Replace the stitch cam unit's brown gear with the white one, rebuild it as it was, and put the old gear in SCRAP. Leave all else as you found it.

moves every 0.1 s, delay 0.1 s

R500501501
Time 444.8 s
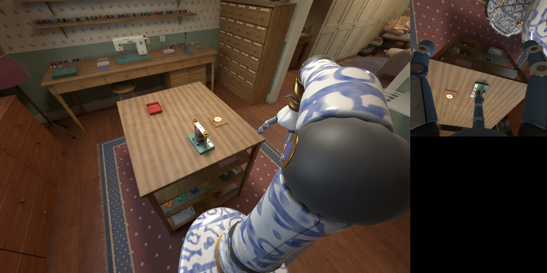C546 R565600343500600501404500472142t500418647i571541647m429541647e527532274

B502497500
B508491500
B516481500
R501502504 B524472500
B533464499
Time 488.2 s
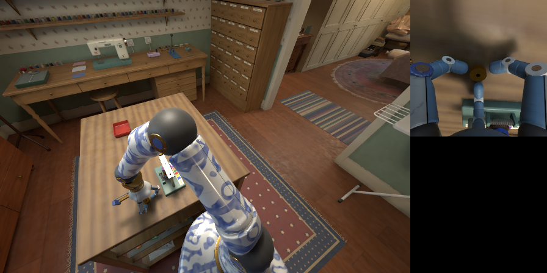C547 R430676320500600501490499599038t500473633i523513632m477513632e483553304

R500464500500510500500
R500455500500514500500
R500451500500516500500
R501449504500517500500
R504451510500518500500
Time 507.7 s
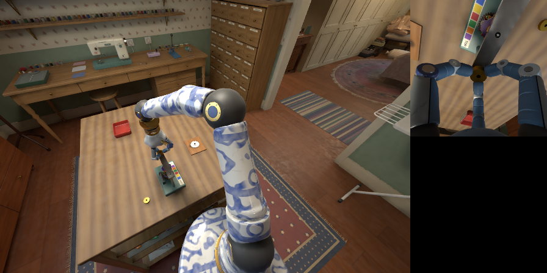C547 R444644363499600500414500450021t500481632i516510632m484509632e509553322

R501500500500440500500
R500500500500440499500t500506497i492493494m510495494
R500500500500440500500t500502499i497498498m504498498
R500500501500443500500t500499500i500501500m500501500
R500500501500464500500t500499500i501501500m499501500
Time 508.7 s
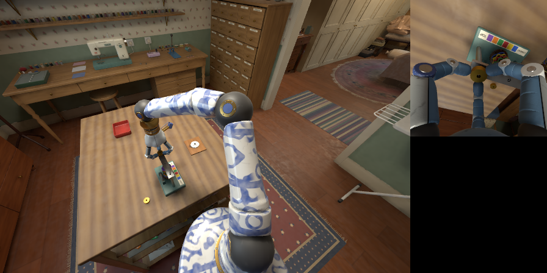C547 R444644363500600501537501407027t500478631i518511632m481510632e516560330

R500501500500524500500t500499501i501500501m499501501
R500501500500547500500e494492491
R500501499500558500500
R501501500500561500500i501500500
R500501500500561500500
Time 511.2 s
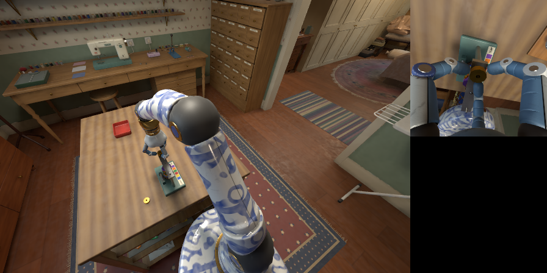C547 R444645363500600501600500502031t500477632i521512632m479511633e492549306

R500501500500556500500
R500501499500536500500t500504500i496498500m505497500
R501501500t500499500i499500500m501499499
Rt500502498i495497497m505496496
Rt500506495i490495493m510494492
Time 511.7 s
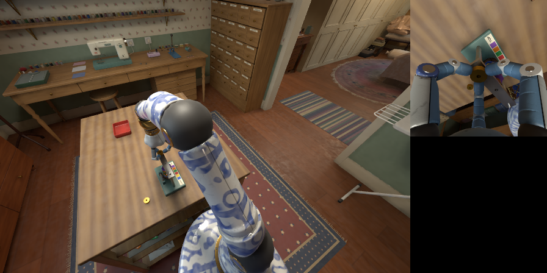C547 R444645363499600500581501441024t500480633i518510633m484510634e489549303

R500501500500496500500t500508495i489494493m511493492
R500500500500476500500
R500500500500453500500i491494494
R500500500500442500500t500508496m511494493
R500500500500439500500t500509495i489493493m512493492
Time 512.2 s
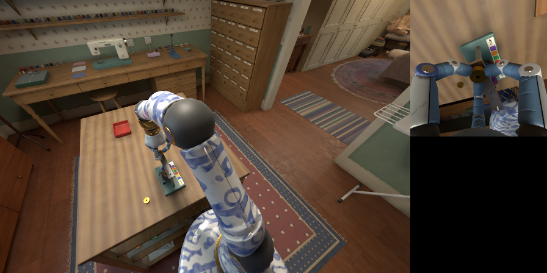C547 R444645363500600500596500471021t500481632i516509631m484509632e490549305

R500500500500440500500
R500500500500440500500
R500500500500440500500
R500500500500440500500
R500500500499439500500
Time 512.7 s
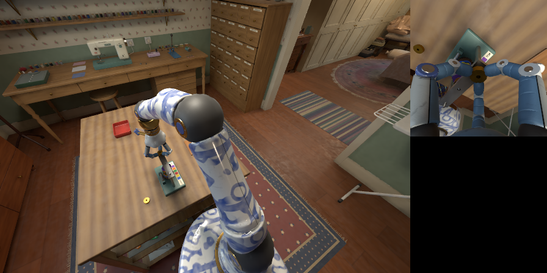C547 R444645363500600501570499572021t500481632i516509632m484509632e495549308

R500500500499439500500e513502510
R500500500500439500500
R501500500500439500500
R501500500500440500500
R501500500499440500500
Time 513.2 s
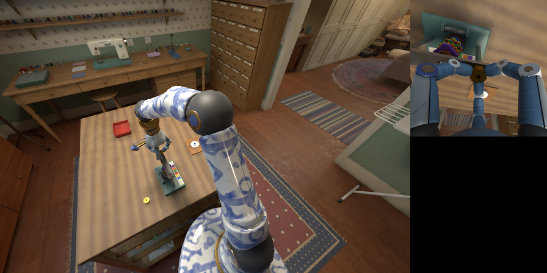C547 R444644363499600501467499594021t500481632i516509632m484509632e501549313

R501500499500439500500
R501500500500439500500
R501500500500440500500
R501500500500440499500e512506513
R501500500500439499500
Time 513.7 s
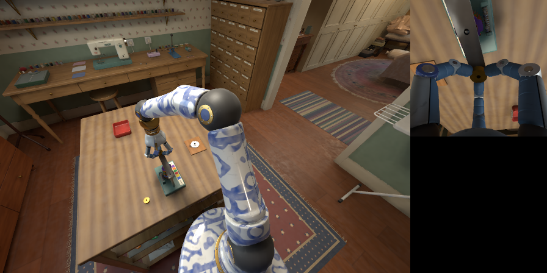C547 R444644363499600501401499514021t500481632i516509632m485509632e506551318

R501500500499439500500
R501500500499439500500t500508495i489492492m511492492
R501500500500440500500
R501500500500440500500
R501500500500439500500t500506496i492494494m509494494
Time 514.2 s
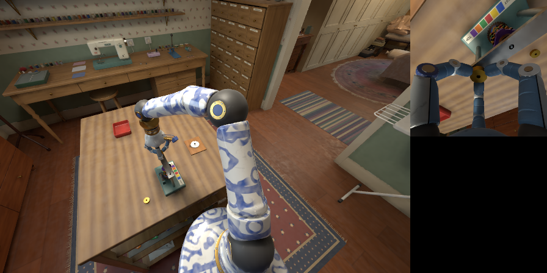C547 R444644363500600500453500412021t500481632i516509632m484509632e513556326

R501500501500440500500t500502499i497498498m503498498
R501500501500443500500t500499500i501500500m500501500
R500500500500464500500t500498500i501501500m499501500
R500501500t500498500i502500500
R500501500500498500500t500497500i502501500m499501499e502502502
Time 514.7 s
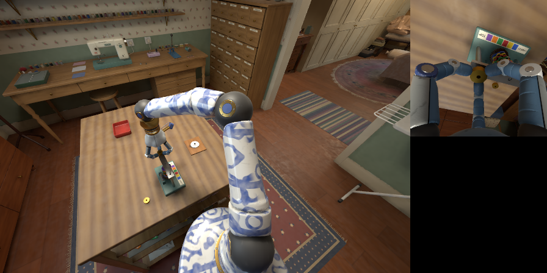C547 R444644363500600501536501407024t500480632i517510632m482511633e516560330

Rt500497500i503501500m498501499
hold
R500501499500504500500
R500501499500524500500m499501500
R500501500500547500500
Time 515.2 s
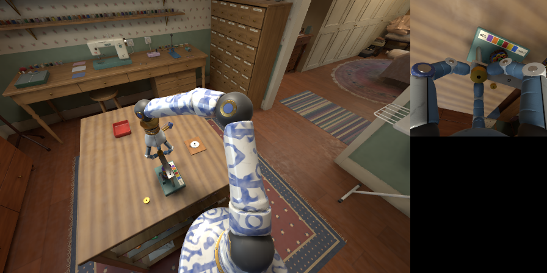C547 R444644363500600501532501405031t500477632i520512633m480512632e516560330

R500501500500558500500
R500501500500560500500
R500501500500561500500
R500501499500561500500
R500501499501560500500
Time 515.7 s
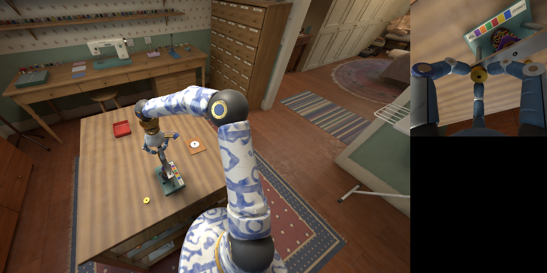C547 R444644363500600500434500425031t500476632i520512633m479512632e510554323

R500501500501561500500
R500500500500561501500e493494490
R500500500500561501500
R500501500500560500500
R500501500500560500500
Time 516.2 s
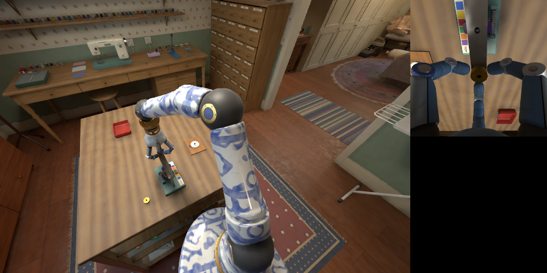C547 R444644363499600501403499526031t500476632i520512633m479512632e505551317

R501501500500561500500
R501501500500561500500
R500501500500560500500
R500501500500560500500
R500501500500560500500
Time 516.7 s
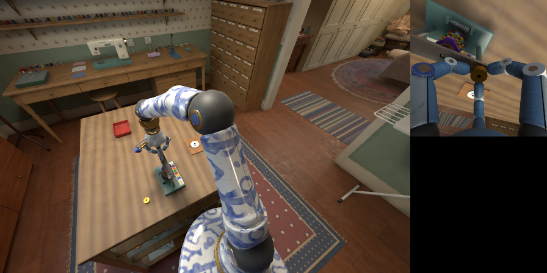C547 R444644363499600500479500598031t500476632i520512633m479512632e499549312

R500501500500561500500
R500501500501560499500
R500501499501561499500e493498493
R500501499500561500500
R501501500500561501500
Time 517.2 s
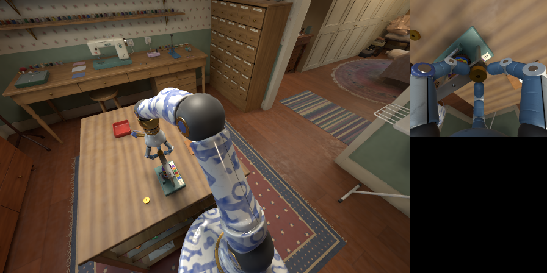C547 R444644363500600501570499571031t500476632i520512633m479512632e495549309

R500501500500560500500
R499500500500560500500t500503500i498499500m502498500
R500501500501560499500t500505500i496498500m504497500
R501501500501557499500
R500501500500536500500t500504500i496498500m504498500
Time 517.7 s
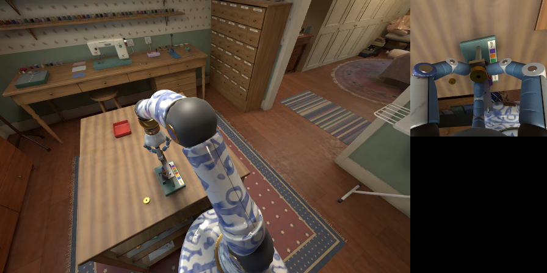C547 R444644363500600500592500460026t500479632i518511633m482511632e489549304

Rt500499500i499500500m501500500
R501501500500502500500t500502498i495497497m505497497
Rt500506496i490494493m510493493
R500501500500496500500t500509494i487492490m513491490
R500501500500475500500i488493491m512492491
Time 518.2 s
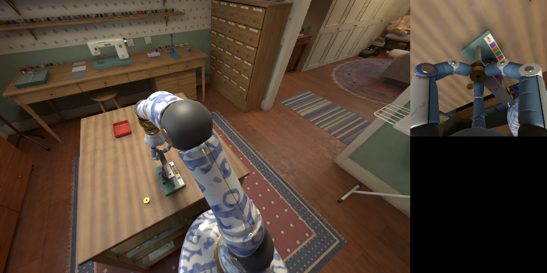C547 R444644363500600500581500441023t500480632i516509632m483510632e489549303

R500500500500453500500i488494492m512493492
R500500500500442500500
R500500501500440500500
R500500501500440500500
R500500501500439500500
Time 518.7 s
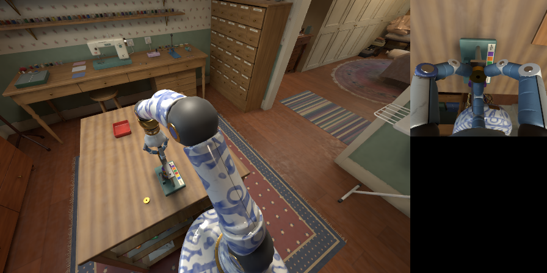C547 R444644363500600501599500514022t500481631i516509632m483509632e492549306

R500500500499439500500
R500500500499439500500
R500500501500439500500
R500500501500440500500e513501510
R500500501500439500500i490493493
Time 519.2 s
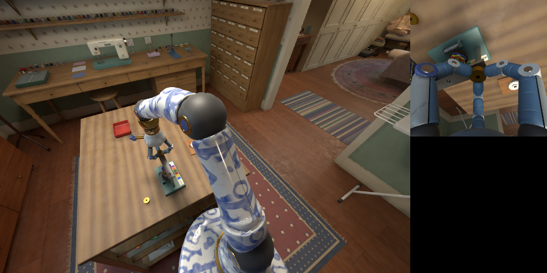C547 R444644363500600501532499595022t500480632i515509631m483509632e497549310

R500500501499439500500
R500500500499439500500
R500500500500440500500
R500500500500440500500
R500500500499440500500
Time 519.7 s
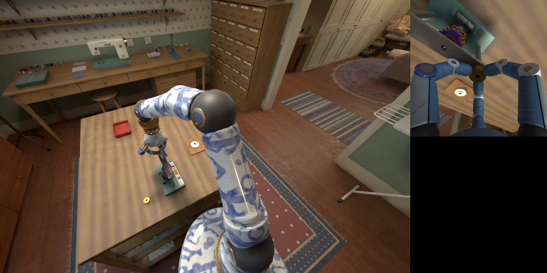C547 R444644363500600501422499563021t500480632i516508632m484509632e503551316

R500500500499440500500
R500500500500440500500
R500500500500439500500e513506512
R501500501500439500500
R501500501500439500500
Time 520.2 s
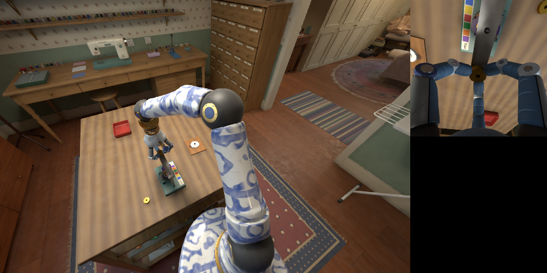C547 R444644363500600500409500459021t500480632i517508632m485509632e509554322

R500501500500440500500i487495492m510492492
R500502500499440500500
R500501500499439499500
R501498500500439500500
R500496500500443500500
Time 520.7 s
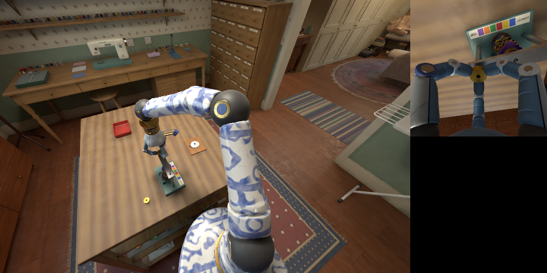C547 R444644363500600500483500401021t500481631i517508632m485509632e513557327

R501498500500464500500
R500500500500486500500
hold
hold
R500497500e502501501
